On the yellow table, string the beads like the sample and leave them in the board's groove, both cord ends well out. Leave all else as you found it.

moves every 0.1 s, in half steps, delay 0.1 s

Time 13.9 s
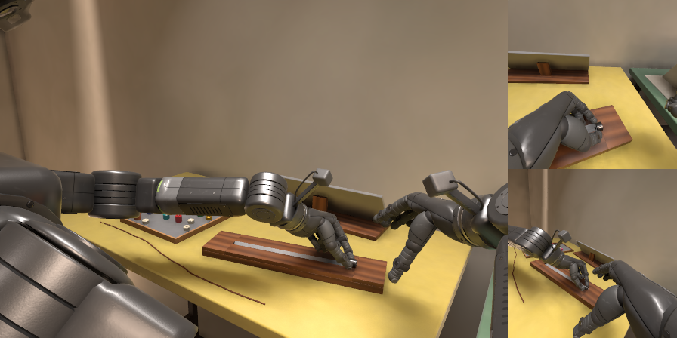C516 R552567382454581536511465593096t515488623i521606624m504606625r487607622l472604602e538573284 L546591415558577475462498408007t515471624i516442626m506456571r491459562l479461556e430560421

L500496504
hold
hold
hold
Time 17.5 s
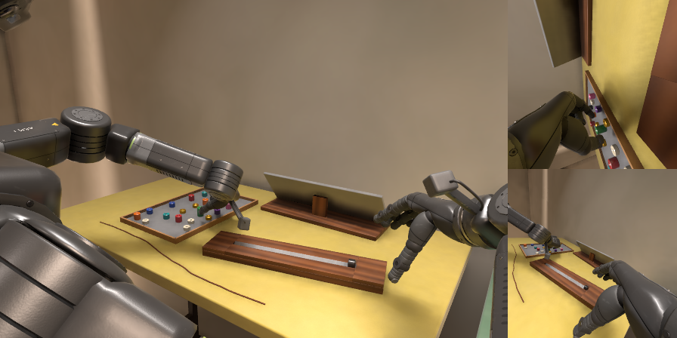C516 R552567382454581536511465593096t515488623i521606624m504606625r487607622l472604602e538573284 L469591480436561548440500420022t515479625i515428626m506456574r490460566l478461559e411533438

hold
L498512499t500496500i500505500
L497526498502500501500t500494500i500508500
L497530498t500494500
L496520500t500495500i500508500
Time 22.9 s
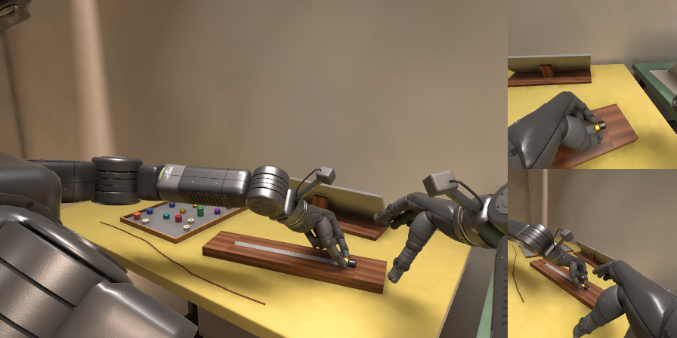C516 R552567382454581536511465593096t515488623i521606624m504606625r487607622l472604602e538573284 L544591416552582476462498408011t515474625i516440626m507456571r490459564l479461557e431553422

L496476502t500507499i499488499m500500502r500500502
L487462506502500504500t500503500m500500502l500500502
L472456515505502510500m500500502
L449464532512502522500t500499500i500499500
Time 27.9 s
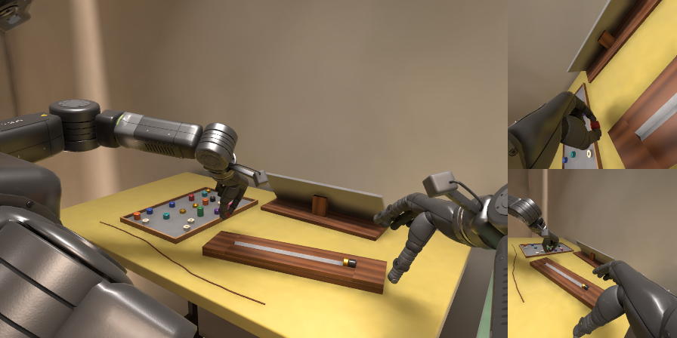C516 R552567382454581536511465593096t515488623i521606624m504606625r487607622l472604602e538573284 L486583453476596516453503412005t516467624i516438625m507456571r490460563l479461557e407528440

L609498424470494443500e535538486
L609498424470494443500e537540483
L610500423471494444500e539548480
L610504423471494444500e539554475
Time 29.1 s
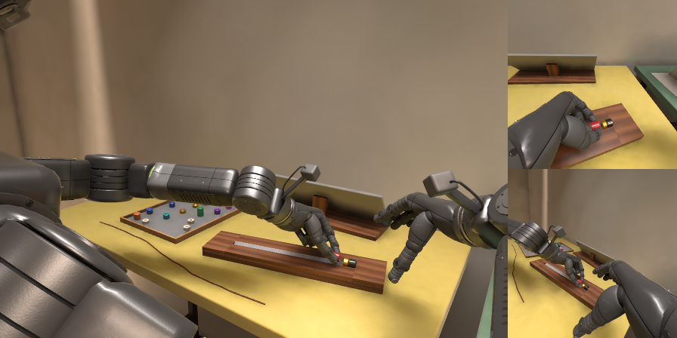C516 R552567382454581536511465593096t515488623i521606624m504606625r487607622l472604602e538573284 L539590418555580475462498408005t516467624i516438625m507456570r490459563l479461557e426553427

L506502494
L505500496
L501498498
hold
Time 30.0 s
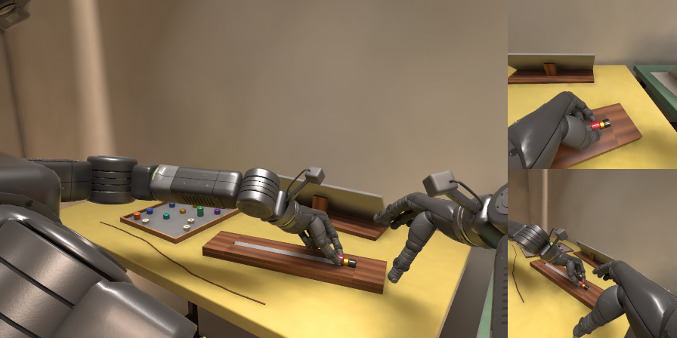C516 R552567382454581536511465593096t515488623i521606624m504606625r487607622l472604602e538573284 L541591417554580476462498408005t516467625i516438626m507456570r490459563l479461557e428553425

L498498499501500503500t500502500
Lt500502500i500498500
L498494499t500503500i500497500
L497486498t500507500i500494500m500500501r500500501l500500501
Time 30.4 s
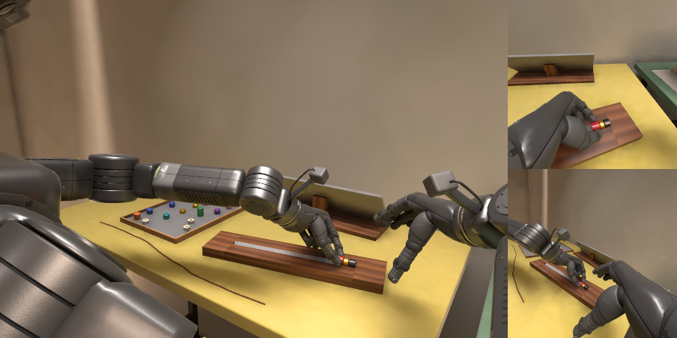C516 R552567382454581536511465593096t515488623i521606624m504606625r487607622l472604602e538573284 L541591417552582477462498408008t516469625i516436626m507456570r490459563l479461557e429552425

L496474500t500509500i500492500m500500502r500500502l500500502
L487464506504502505500i499494500
L472458515507502511500m499500503r500500502l500500502
L449464529514504523500e484454521
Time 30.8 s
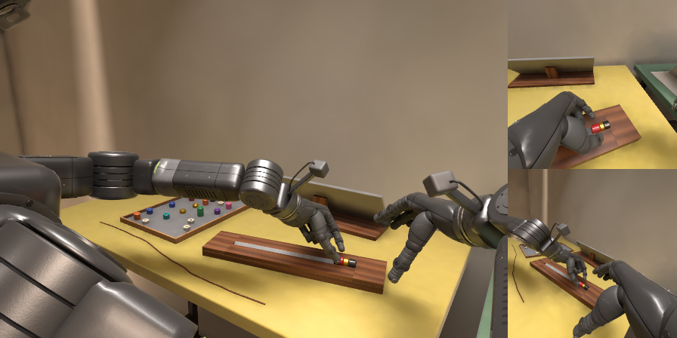C516 R552567382454581536511465593096t515488623i521606624m504606625r487607622l472604602e538573284 L540587417551583477462498408020t515477625i516428626m507456572r490459564l479461558e429550425

L424478542521506534500e479448527
L405488554528508546500e470448529
L392494560531508552500e467450526
L387494564531508555500e467452522
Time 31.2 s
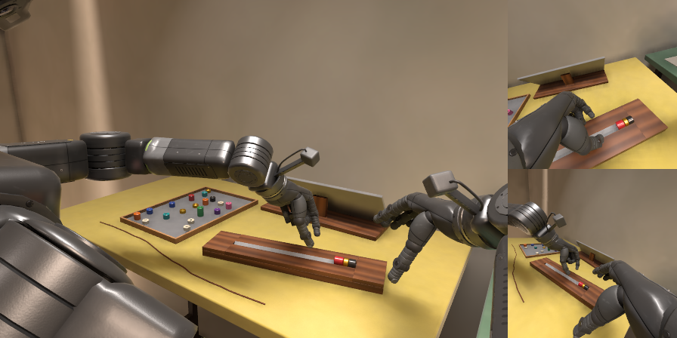C516 R552567382454581536511465593096t515488623i521606624m504606625r487607622l472604602e538573284 L527583425532594487458502409022t515478625i515427626m506456574r490459566l478461559e424541431

L385496562531508555500e469454519
L385498562532510558500e470460517
L385500562532510558500e473462514
L387502564533508556500
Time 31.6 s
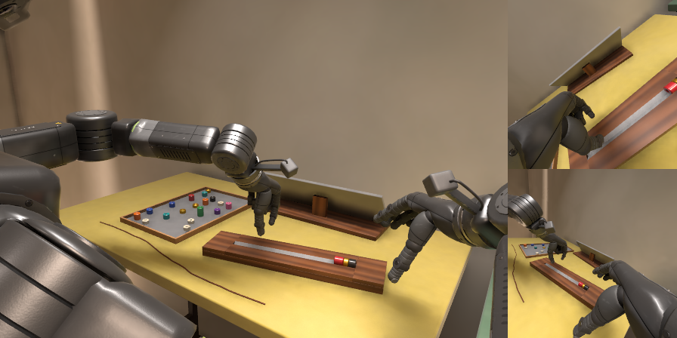C516 R552567382454581536511465593096t515488623i521606624m504606625r487607622l472604602e538573284 L503583438495600508452504412022t515478625i515427626m506456574r490459566l478461559e416532435

L384502564533508556500
L382506563533508556500
L385508562531508555500e469480511
L396518557529508549500e473486509
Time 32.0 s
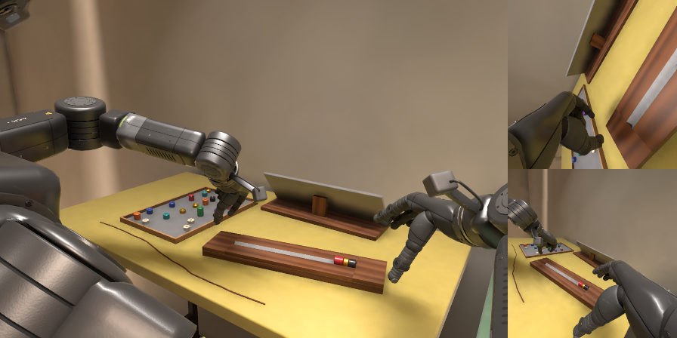C516 R552567382454581536511465593096t515488623i521606624m504606625r487607622l472604602e538573284 L479583452459586531445504417022t515478625i515427626m506456574r490459566l478461559e409527438

L410528550524508544500e479496508
L434534534518506532500
L457534520512502519500
L479522511506500509500
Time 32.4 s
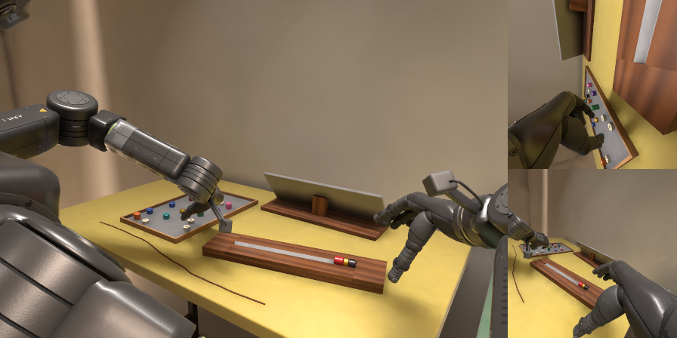C516 R552567382454581536511465593096t515488623i521606624m504606625r487607622l472604602e538573284 L460587463439564546440500420022t515478625i515427626m506456574r490459566l478461559e404525440

L491510504
L497502501
L498500499
hold
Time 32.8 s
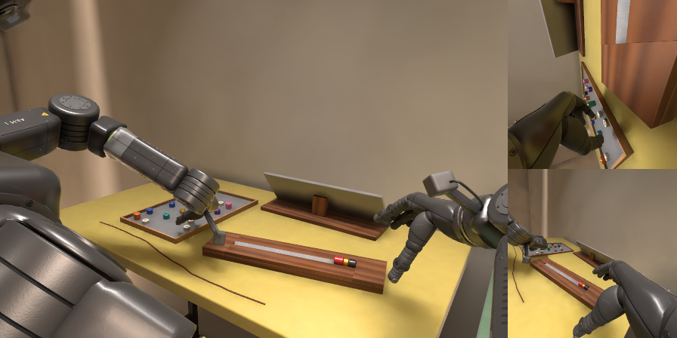C516 R552567382454581536511465593096t515488623i521606624m504606625r487607622l472604602e538573284 L458591464436560548440500420022t515478625i515427626m506456574r490459566l478461559e404527440

hold
L498514499t500493500i500506500
L498530499
L498532499t500493500i500506500
L498522499t499494500i500506500
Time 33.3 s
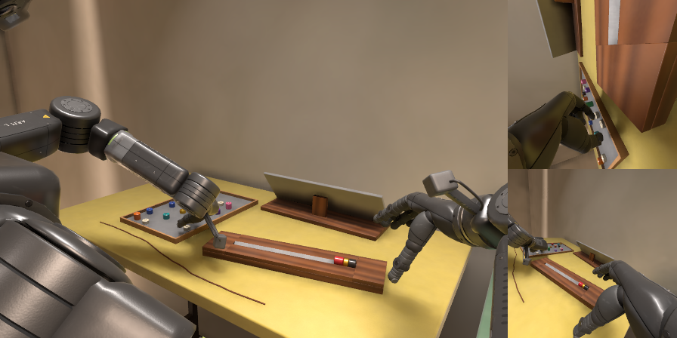C516 R552567382454581536511465593096t515488623i521606624m504606625r487607622l472604602e538573284 L458594464436560548440500420015t515474625i515431626m506456574r490459566l478461559e405529440

Lt499495500i500506500
Lt500495500i500507500
Lt501494499i501508499
Li501507499
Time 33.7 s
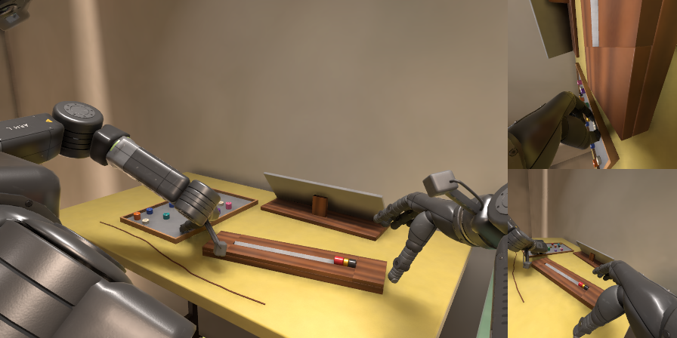C516 R552567382454581536511465593096t515488623i521606624m504606625r487607622l472604602e538573284 L458596464436560548440501420006t514468625i515436626m506456574r490459566l478461559e406531440

L496502500i501507498m500500499r500500499l500500499
L496498500m500500498r500500498l500500498
L496484500m500500497
L498464499498500499500r500500498l501500498
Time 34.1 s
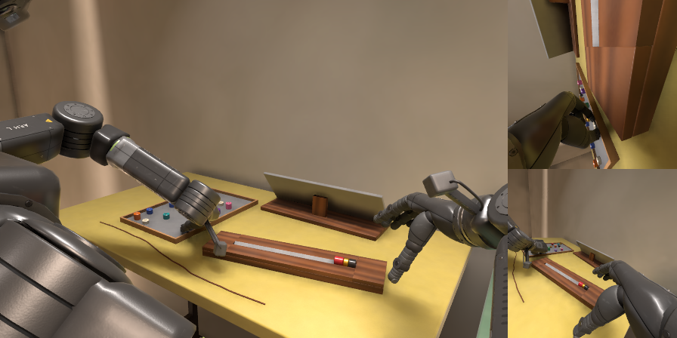C516 R552567382454581536511465593096t515488623i521606624m504606625r487607622l472604602e538573284 L458596464436560548440501420005t514467625i515438626m506456573r490459565l478461558e405531440

L508440495496500495500e494462499
L518432486493498489500
L542442474486496477500
L561464463479494466500
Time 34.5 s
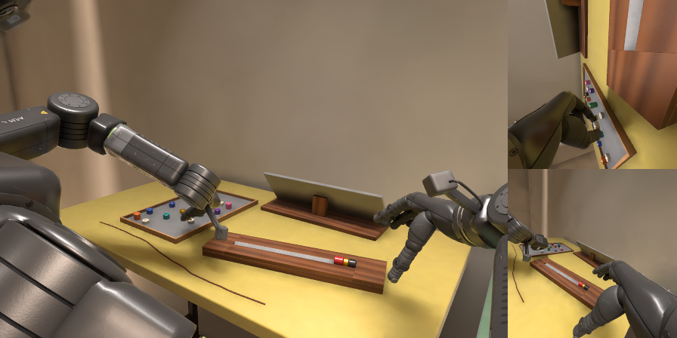C516 R552567382454581536511465593096t515488623i521606624m504606625r487607622l472604602e538573284 L460587463438563547440501420005t514468625i515439626m506456571r490459563l479461557e404525440

L581482454474494455500e521504492
L592490447471492449500
L597490443469492445500
L596492442467492444500
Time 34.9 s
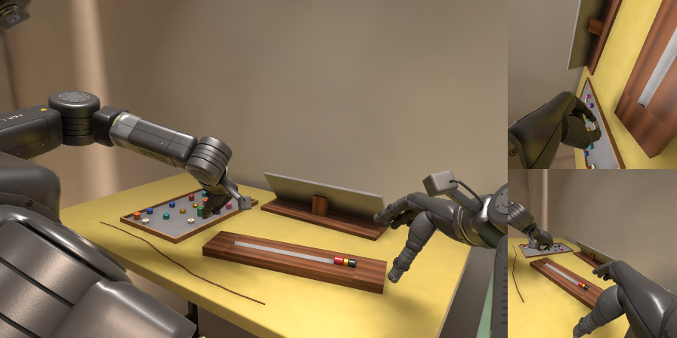C516 R552567382454581536511465593096t515488623i521606624m504606625r487607622l472604602e538573284 L476583454457585532444503417005t514468625i515439626m506456571r490459563l479461557e407525439

L592494444469492445500
L593496445469490445500e521532492
L594496444469492445500e522532491
L594498444469492445500e522538491
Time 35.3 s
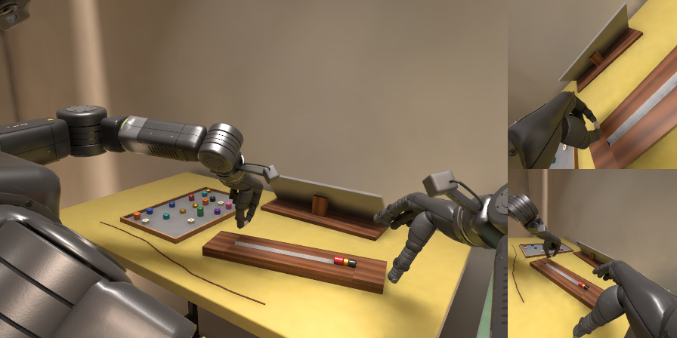C516 R552567382454581536511465593096t515488623i521606624m504606625r487607622l472604602e538573284 L497583442491599510451504413005t514468625i515439626m506456571r490459563l479461557e412532438

L593502443469492445500e524548489
L594506444467492446500e526556485
L594514444469492448500e530562479
L587526448473492452500e530566474
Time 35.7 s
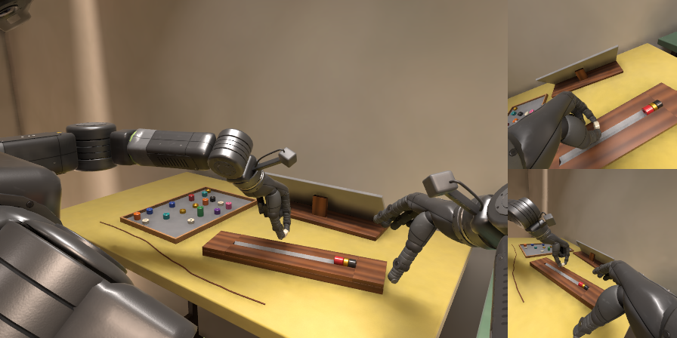C516 R552567382454581536511465593096t515488623i521606624m504606625r487607622l472604602e538573284 L517583429528595488457501410005t514468625i515439626m506456571r490459563l479461557e416540435

L570532456480494461500e526560474
L551532468485496472500
L527522484i501504499m500500499
L510512492497500493500
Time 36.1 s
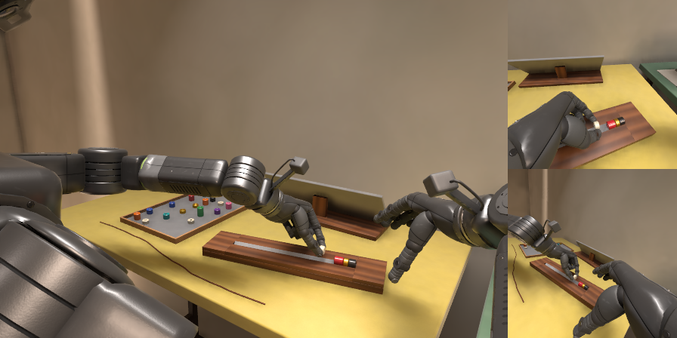C516 R553567382454581536511465593096t515488623i521606624m504606625r487607622l472604602e538573284 L534589420553582476461498408005t514468625i515439626m506456571r490459563l479461557e422551430

L505504496
L508504495
L508502495
L504500498
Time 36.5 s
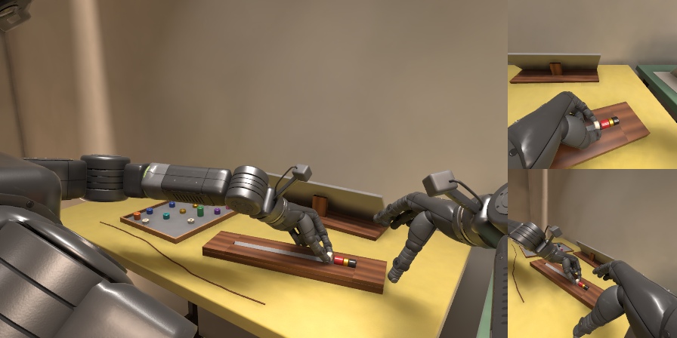C516 R552567382454581536511465593096t515488623i521606624m504606625r487607622l472604602e538573284 L536591419555580475461498408005t514468625i516439626m506456570r490459563l479461557e423554429

hold
L498496499
hold
hold
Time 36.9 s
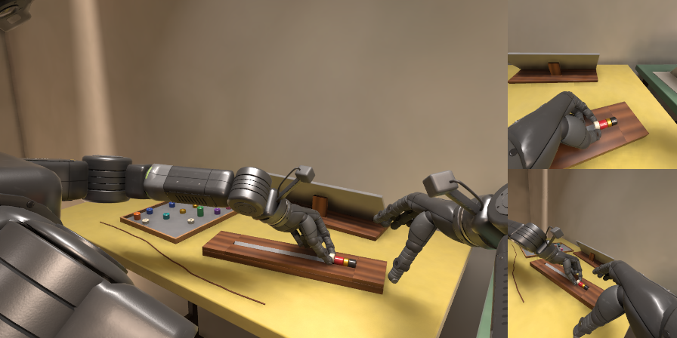C516 R552567382454581536511465593096t515488623i521606624m504606625r487607622l472604602e538573284 L537591419555580475461498408005t514468625i516439626m506456570r490459563l479461557e424554428

hold
L497498501502500504500t501497499i500502499
L498496499503500507500t500499500i500501500
L498496499t500501500i500499500
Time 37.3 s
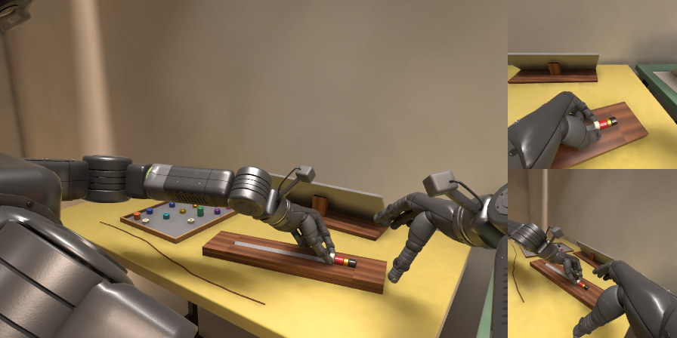C516 R552567382454581536511465593096t515488623i521606624m504606625r487607622l472604602e538573284 L537591419554580475461498408005t515468625i516438626m506456570r490459563l479461557e424554428

Lt500502500i500498500
Lt500502500i500498500
L497496501t500503500i500497500
L498488499t500507500i499493500m500500501r500500501l500500501
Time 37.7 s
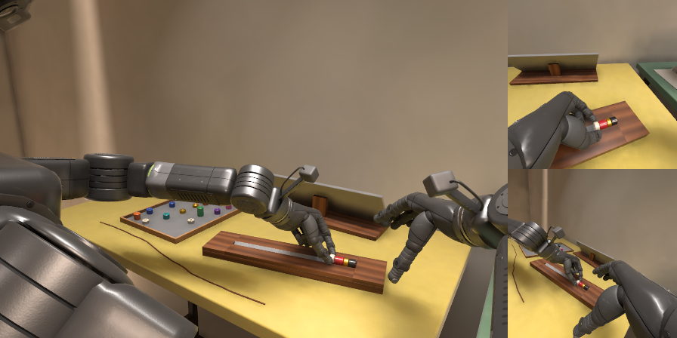C516 R552567382454581536511465593096t515488623i521606624m504606625r487607622l472604602e538573284 L537591419552582476461498408008t514470625i516437626m506456570r490459563l479461557e425553428

L496476500502500501500t500509499i499491499m500500502r500500502l500500502
L487462506504500505500t501507499m500500502
L470456517505500510500i500497500m500500502r500500502l500500502
L448464534511502521500e480456521
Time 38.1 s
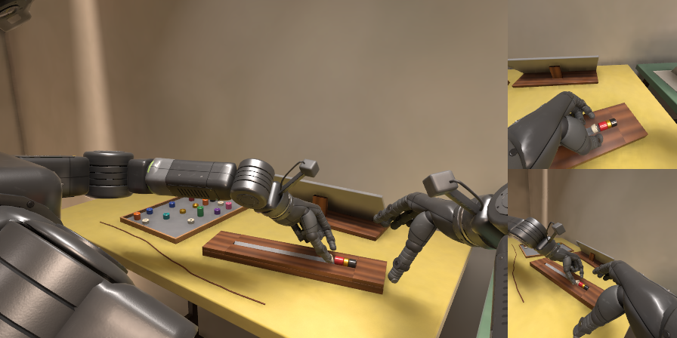C516 R552567382454581536511465593096t515488623i521606624m504606625r487607622l472604602e538573284 L536587419551583477462498408021t515478624i515428625m506456572r490459565l479461558e425551428

L424478549515502533500m500500501e471452527
L403488564519502541500e462450530
L390496573522502547500t500499500m500500501e458454530
L384494579523502550500e458454526
